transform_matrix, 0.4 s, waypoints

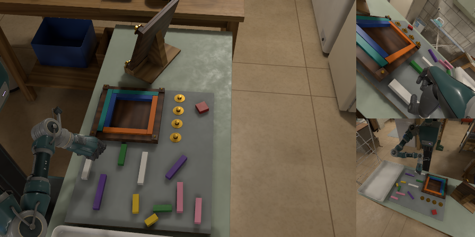R 343 23 53, 0 1 -100, 98 21 1, 17, tips 17 24 107, 17 70 108, 6 43 75, -10 40 66, -22 39 59. Base. Camera 736 -572 1144, -7 59 -81, 99 11 -1
matrix: -0.209 0.978 0.003 0.343 0.978 0.209 0.014 0.023 0.013 0.006 -1.000 0.053; gripper: 0.017; thumb: 0.017 0.024 0.107; index: 0.017 0.070 0.108; middle: 0.006 0.043 0.075; ring: -0.010 0.040 0.066; little: -0.022 0.039 0.059
base: 0.000 0.000 0.000

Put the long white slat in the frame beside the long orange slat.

matrix: -0.022 1.000 0.004 0.331 1.000 0.022 0.003 0.013 0.003 0.004 -1.000 0.036; index: 0.017 0.070 0.107; middle: 0.006 0.043 0.074
